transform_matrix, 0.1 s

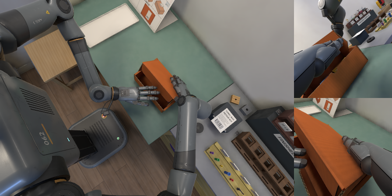R 561 -105 853, -42 31 -86, 78 60 -17, 29, tips 60 103 74, 33 143 96, 6 153 101, -22 144 97. L 422 -46 851, 46 -25 -85, -74 43 -52, 28, tips 58 -103 74, 33 -143 96, 6 -153 101, -21 -140 102. Base. Camera 317 -180 1595, 18 16 -97, 82 -56 6
right matrix: -0.459 0.785 -0.416 0.561 0.742 0.597 0.307 -0.105 0.489 -0.168 -0.856 0.853; gripper: 0.029; thumb: 0.060 0.103 0.074; index: 0.033 0.143 0.096; middle: 0.006 0.153 0.101; ring: -0.022 0.144 0.097
left matrix: -0.494 -0.739 0.458 0.422 -0.870 0.427 -0.249 -0.046 -0.012 -0.521 -0.854 0.851; gripper: 0.028; thumb: 0.058 -0.103 0.074; index: 0.033 -0.143 0.096; middle: 0.006 -0.153 0.101; ring: -0.021 -0.140 0.102
base: 0.000 0.000 0.000

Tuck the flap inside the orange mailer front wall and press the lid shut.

right matrix: -0.511 0.784 -0.352 0.560 0.728 0.613 0.308 -0.105 0.458 -0.099 -0.884 0.844; gripper: 0.025; thumb: 0.058 0.103 0.074; index: 0.032 0.137 0.102
left matrix: -0.488 -0.751 0.446 0.422 -0.873 0.421 -0.247 -0.048 -0.002 -0.510 -0.860 0.843; ring: -0.021 -0.138 0.104
